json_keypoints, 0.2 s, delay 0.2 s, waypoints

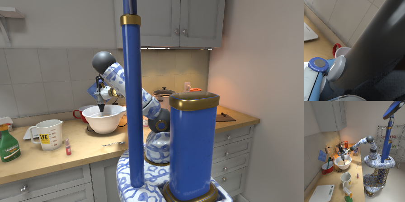R 627 212 265, 82 55 -13, 55 -83 0, 4, tips 0 -4 142, 12 12 142, -6 7 137. Base. Camera -542 294 497, 89 -38 -25, -39 -92 -1
{"arm": {"points": [528.1, 145.8, 281.6, 620.5, 221.6, 265.5, 633.6, 201.9, 265.5], "thumb": [0.0, -3.5, 142.3], "index": [12.1, 12.3, 141.6], "middle": [-5.6, 6.7, 137.0]}, "base": [0.0, 0.0, 0.000]}

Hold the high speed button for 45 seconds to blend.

{"arm": {"points": [520.8, 144.3, 282.5, 614.2, 218.6, 266.5, 625.3, 202.0, 266.5], "thumb": [0.0, 9.3, 136.2], "index": [7.4, 4.4, 138.6], "middle": [1.9, -2.8, 129.8]}, "base": [0.0, 0.1, 0.000]}
